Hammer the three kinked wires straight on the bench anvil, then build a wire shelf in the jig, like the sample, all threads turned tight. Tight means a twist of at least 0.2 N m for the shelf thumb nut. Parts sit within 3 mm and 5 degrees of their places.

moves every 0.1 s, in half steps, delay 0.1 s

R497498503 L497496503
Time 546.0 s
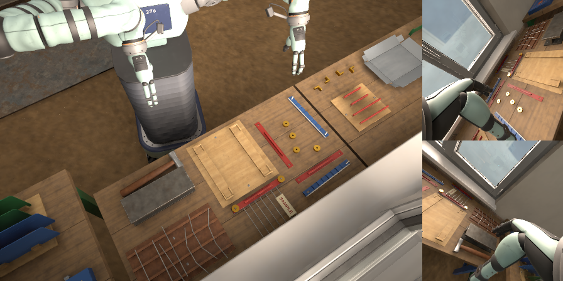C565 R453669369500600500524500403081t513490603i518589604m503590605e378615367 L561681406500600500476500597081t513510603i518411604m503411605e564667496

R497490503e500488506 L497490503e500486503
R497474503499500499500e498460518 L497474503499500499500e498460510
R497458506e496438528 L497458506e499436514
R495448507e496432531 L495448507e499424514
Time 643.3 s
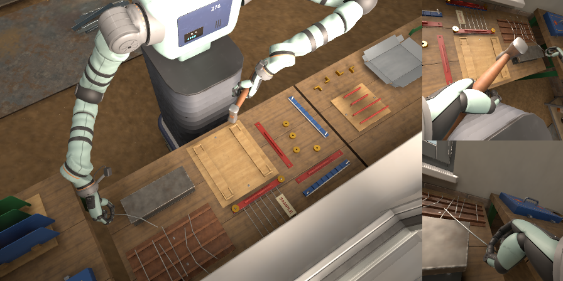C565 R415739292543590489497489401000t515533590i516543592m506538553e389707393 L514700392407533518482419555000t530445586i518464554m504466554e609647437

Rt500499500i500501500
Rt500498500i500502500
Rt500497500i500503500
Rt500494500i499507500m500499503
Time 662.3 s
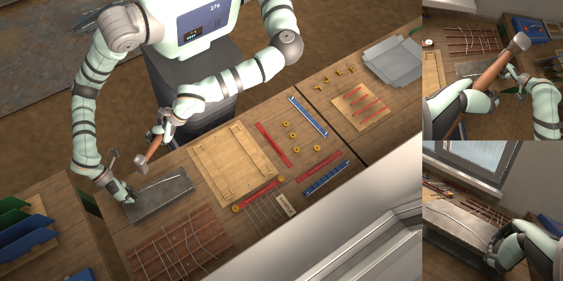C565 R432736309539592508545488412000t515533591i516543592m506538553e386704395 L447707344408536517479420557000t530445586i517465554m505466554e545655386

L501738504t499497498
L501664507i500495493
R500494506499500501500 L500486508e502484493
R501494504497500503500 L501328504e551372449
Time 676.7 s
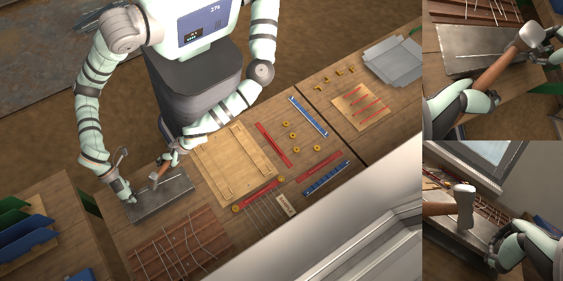C565 R433737309526597501543489410000t514533591i516543592m506538553e387705397 L447735344408536518480420557000t529445585i517464554m504466554e538676392

L500250503506498513500e563346453
L494200505521500543500e565380479
L495234510524502551500t499497499e550432495
L500358508513504532500e521478500
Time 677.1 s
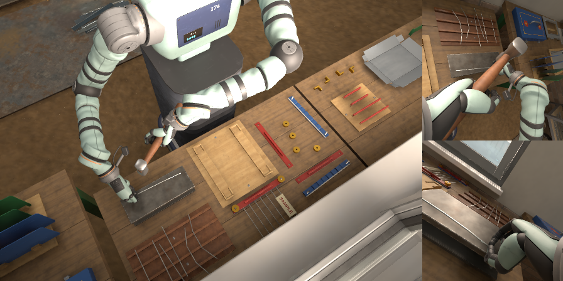C565 R433737309525597500543489410000t514533591i516543592m506538553e387706397 L446678344403513519498412547000t530445585i517464554m505465554e551649386

L500456506m500500498e503504500
hold
hold
L501496504
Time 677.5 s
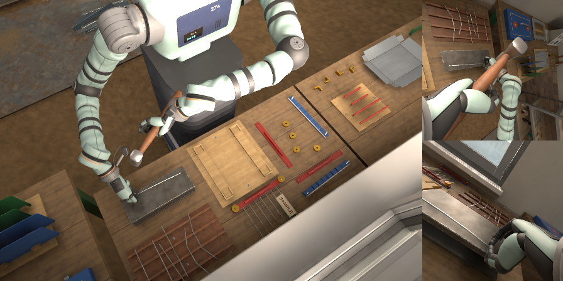C565 R433737308525597500543489410000t514533591i516543592m506538553e387706397 L446673344402507521503411545000t530445586i517464554m505466554e552649386

hold
Lm500500499
Rt504517487 Li501496492
R500498503501502501500 L503494503492500485500
R501498504506504503500 L510492502477500456500m500501499
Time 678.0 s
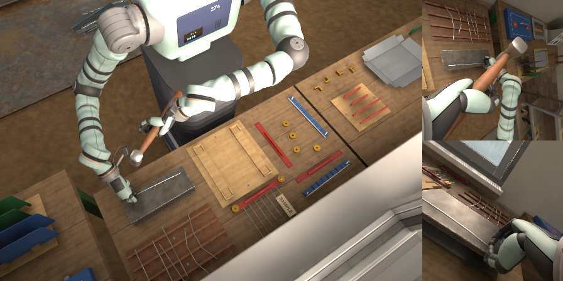C565 R433737308525597500542490410000t514533591i516543592m506538553e387706397 L446673344403511521499411546000t530445586i518464554m505466554e552647386

R501498504507504502500 L513556502470498449500
L507694499482498471500
L503776500
L501768504
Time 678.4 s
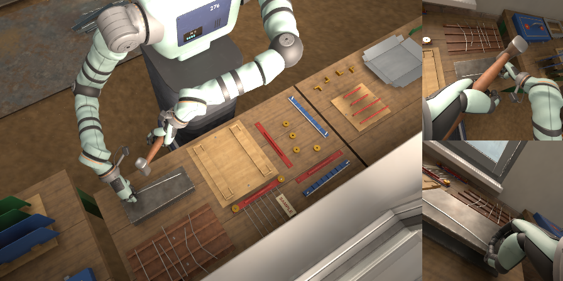C565 R433737309524597503541493409000t514533591i516543592m506538553e387705396 L448702344408536518480420557000t530445586i518464554m505467554e547646385

L501740504t498497498
L500624508
R501496504499500501500 L501430507m500499498
L501300501
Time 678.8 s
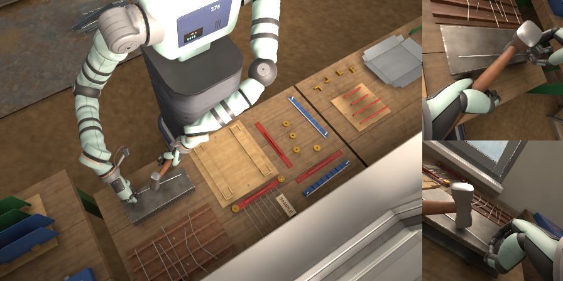C565 R433737309524597503541493409000t514533590i516543592m506538553e387705396 L448737344408535518480420557000t529445586i518465554m505467554e537678394

R503498503499500501500 L501230501
L500192503i500495492
L497366508
L495638507
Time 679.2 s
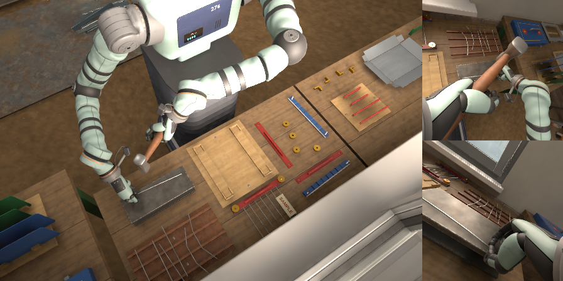C565 R433737309523597502541492409000t514533591i516543592m506538553e387705396 L448685344409537516478421557000t529445586i517465554m504466554e548642385

L500762500e462678521
L501756501e446674541
L501724504e426652559
R500498503499500501500 L501566507i501495493e475544517
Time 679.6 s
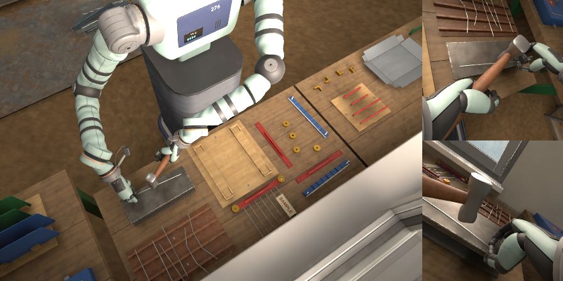C565 R433737309523597503541493409000t514533590i516543592m506538553e387705396 L448739344408535518481420557000t529445586i517465554m504466554e537679394

L503376506t500498498e540412461
R500498503499500501500 L501274501e556346446
L500216500e544314462
L498222504e525328483
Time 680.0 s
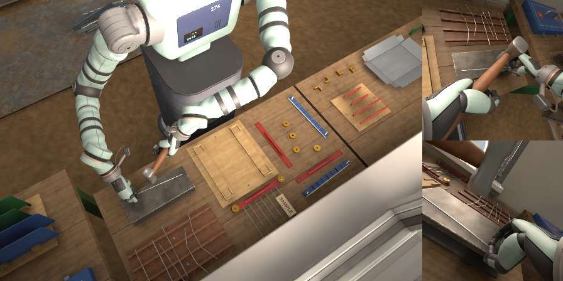C565 R433737309522597502541492409000t514533590i516543592m506538553e387706397 L448698343408536516478421557000t529445585i517464554m504466554e547650386

L497444508e503472497
L497694506e477634510
L500770500e459696532
L501746501e441680554
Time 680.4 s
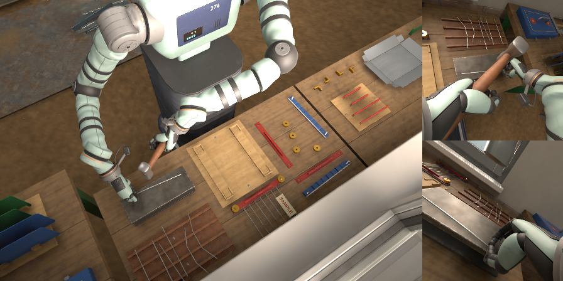C565 R433737309522597502541492409000t514533590i516543592m506538553e387705396 L448719344408536518480420557000t529445585i517464554m504466554e544665389

L501686507e437630552
R501498504499500501500 L500508508t499497498e496506501
L500340503i501495493e550392454
R503498503500500503500 L501256501507500510500t500497498e562350452
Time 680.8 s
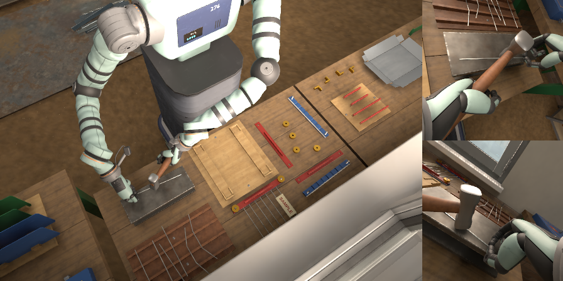C565 R433737309522598501541492409000t514533590i516543592m506538553e387706397 L448724344408536517479421557000t529445585i517464554m504466554e543669390

L496208504519500539500e564378475
L491224508524502554500e548428494
L497344508515504535500m501500499e523474501
L501450504
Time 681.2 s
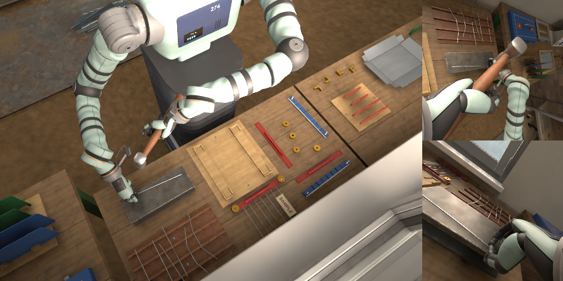C565 R433737309521598502541493409000t514533590i516543592m506538553e387706396 L447674345402509520501411546000t530445585i518464554m505466554e553650387

hold
Lt499497499m500500499
hold
hold
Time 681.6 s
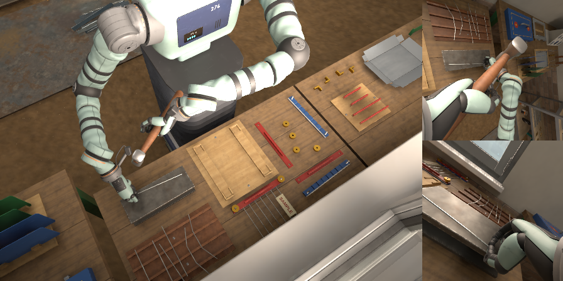C565 R433737309521598502541493409000t514533590i516543592m506538553e387706396 L447673345402507520503410544000t530445586i518464554m505466554e553650387

R499478501 L518502516496500498500
R500460500 L537508529494500497500
R503454497500506500500 L556514541495500494500
R505456493500514500500e502500485 L570522550493502490500m499500499
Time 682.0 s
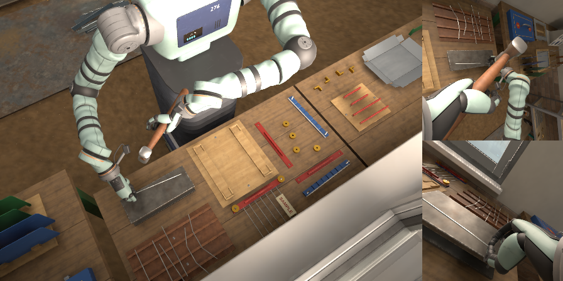C565 R433731308521598502539493408000t514533590i516543592m506538553e385704394 L454676350402509520501411546000t530445586i518464554m505466554e562650389

R506472483500524500500 L577526557493502490500
R508490474500532500500 L578526559493502490500
R507496469501534499500 L577524557493502490500
R507496469501536499500 L577526557495502488500
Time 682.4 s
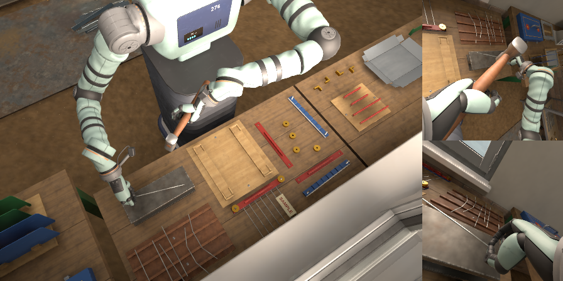C565 R435728303521598498521494402000t514533590i516543592m506538553e388706392 L469682360403516519495413549000t530445586i518464554m504466554e574649395

R507496469500536500500 L577526557495502488500
R508496471501536501500 L577526557493502490500
R508496471503536500500 L578526559493502490500t499497497
R508496471501536499500 L578526559493502490500m501499499
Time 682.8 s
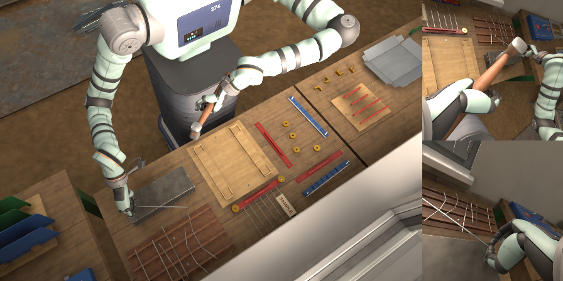C565 R436728295520598494490496401000t514533590i516543592m506538553e400711384 L488689374405525519488416552000t530445586i518464554m504466554e593648409

R508496471500536500500 L577526557492502488500
R508496471501538501500 L575526556494502487500
R508496471501538501500 L574526555495502488500t499497499m500500499
R508496471500536500500 L570524553495502491500
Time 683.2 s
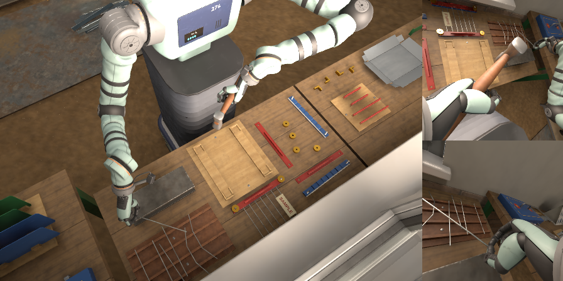C565 R438728289519598490466497406000t514533590i516543592m506538553e408714379 L503695384407532518482418555000t530445584i518464554m505466554e602647421

R508496471501536499500 L555518542496502493500
R507496469503536500500 L538512530497502494500
R507496469501536501500 L518506516
R507496469501536501500
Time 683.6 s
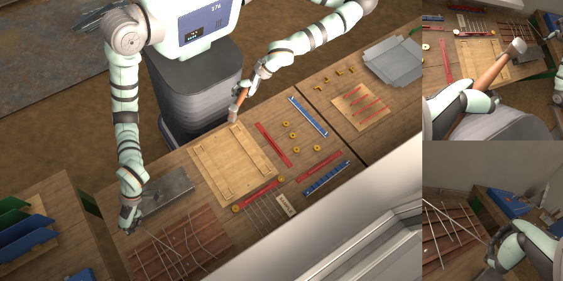C565 R439728281516598487441499419000t514533590i516543592m506538553e421715372 L514700392408536518480420556000t530445585i518464554m505466554e609646435

R507498469503536500500 L500496503
R507498469501536499500
R507500472500534500500
R507508475501530501500 Li500496492
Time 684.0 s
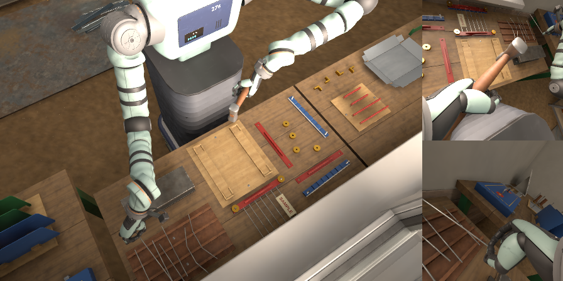C565 R441728273512598484419501441000t514533590i516543592m506538553e436711362 L514700392409536518480420556000t530445585i518464554m505466554e609646436

R505528485500520500500 L499496501
R502544493500510500500 L499496501496500498500
R499548499500504500500e487502501
R499548501e481502503
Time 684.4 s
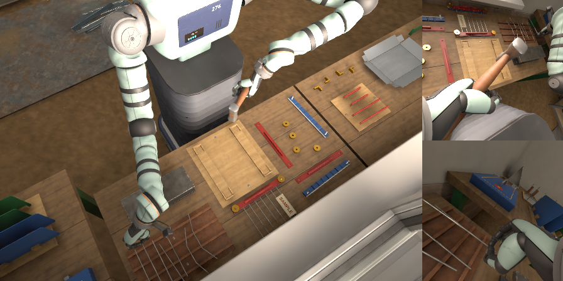C565 R442737270510598484413501450000t514533590i516543592m506538553e437710360 L514700392409537518479421557000t530445585i517464554m505466554e609646436

R498544504
R500536503
R499520501 Li501496492
hold
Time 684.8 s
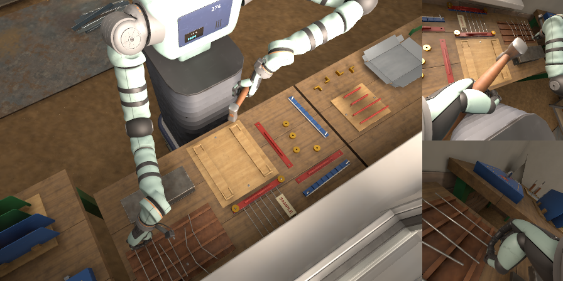C565 R442746270510598484413501450000t514533590i516543592m506538553e435710361 L514700392409537518479421557000t530445585i517464554m505466554e609646436

R500496503
hold
hold
R500502503494500497500
R501506504490500495500
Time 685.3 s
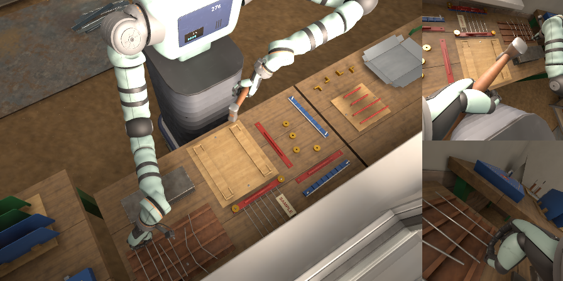C565 R442746270510598484414501450000t514533590i516543592m506538553e435710361 L514700392409537518479421557000t530445585i517464554m505466554e609646436

R500508503492500497500
R500508503494502497500
R500504503 Lt498497499m499501498
R499500501
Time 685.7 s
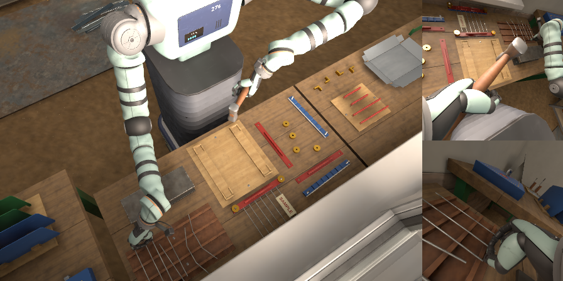C565 R442748271513597478413501450000t514533590i516543592m506538553e434712364 L514700392409537518479421557000t530445585i517464554m505466554e609646436

hold
Lt499497498m500500499
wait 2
Rt502510495i502490493 Lm501500499
Rt501500500i500499500
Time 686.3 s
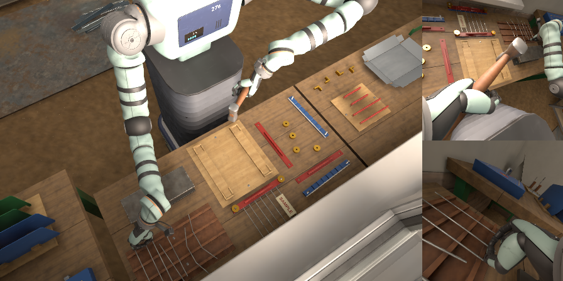C565 R442749270513597478413501451000t514533590i516543592m506538553e434712363 L514700392409537518479421557000t529445586i517464554m504467553e609646436

Rt500499500i500501500 Lm501499499
Rt500498500i500502500
Rt500497500i500503500
Rt500495500i499507500m500499502
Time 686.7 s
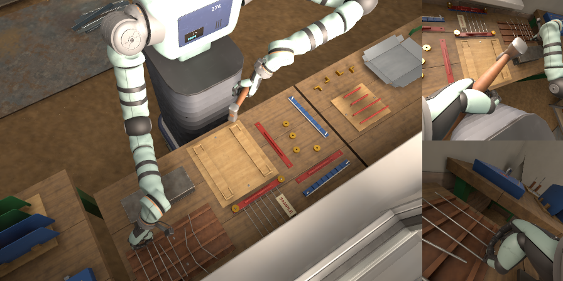C565 R442749270513597478413501451000t515532591i516544592m506538553e434712363 L514700392409537518479421557000t529445586i517464554m505466554e609646436

Rt500494500i499508500m500500505 Lt499497497
Rt500497500m500500505
Rm500500505 Lm500500499
Rm499500505
